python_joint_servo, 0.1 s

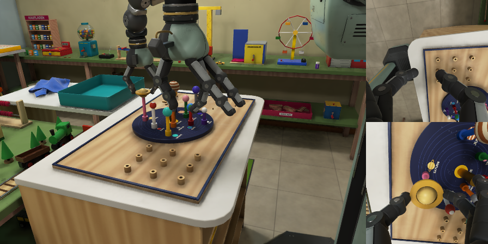R joints 100 -3 -125 49 -69 32 -42, 661 -52 143, -2 0 -100, -99 -10 2, 50, tips 0 -35 145, 23 79 145, 0 33 146, -23 87 142. L joints 140 67 -132 127 -84 17 -53, 407 360 252, 0 0 -100, 96 -28 0, 27, tips 0 23 145, 23 -103 129, 0 -22 146, -23 -103 129. Torso joints 760. Base. Camera 276 857 435, 24 -89 -40, -97 -25 -3
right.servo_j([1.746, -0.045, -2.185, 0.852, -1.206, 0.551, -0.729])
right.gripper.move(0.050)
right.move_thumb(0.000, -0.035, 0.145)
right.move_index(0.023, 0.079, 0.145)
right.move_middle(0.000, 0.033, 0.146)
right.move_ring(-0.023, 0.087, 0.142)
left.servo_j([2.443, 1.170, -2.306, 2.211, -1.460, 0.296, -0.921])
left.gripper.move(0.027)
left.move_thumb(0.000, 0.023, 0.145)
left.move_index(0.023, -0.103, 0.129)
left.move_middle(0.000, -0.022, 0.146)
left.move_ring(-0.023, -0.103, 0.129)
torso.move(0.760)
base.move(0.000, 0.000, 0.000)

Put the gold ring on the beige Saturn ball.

right.servo_j([1.740, -0.046, -2.187, 0.847, -1.201, 0.549, -0.731])
right.gripper.move(0.035)
right.move_thumb(0.000, -0.026, 0.143)
right.move_middle(0.000, 0.019, 0.143)
right.move_ring(-0.023, 0.089, 0.140)
left.servo_j([2.442, 1.169, -2.306, 2.210, -1.459, 0.296, -0.921])
left.gripper.move(0.028)
left.move_thumb(0.000, 0.023, 0.144)
